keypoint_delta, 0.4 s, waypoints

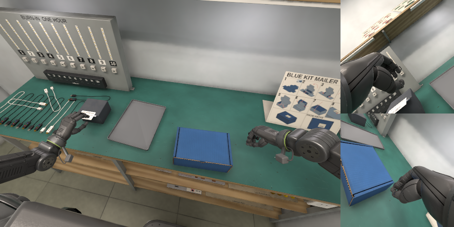R 301 515 283, -14 99 5, -39 -10 91, 0, tips 12 37 103, 19 43 106, 3 42 105, -11 42 102, -23 44 92. L -367 536 404, 34 54 77, -20 84 -50, 16, tips 13 -30 103, 17 -60 105, 3 -56 105, -10 -59 102, -23 -61 92. Base. Head 12 50. Camera 1477, 0 77 64, 100 0 0

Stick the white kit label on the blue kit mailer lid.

Rt500500499i500498499m500500500r500500500l500500500 L424521496457493522451471529t499510502i500501500m500497500l500500500 B500500500
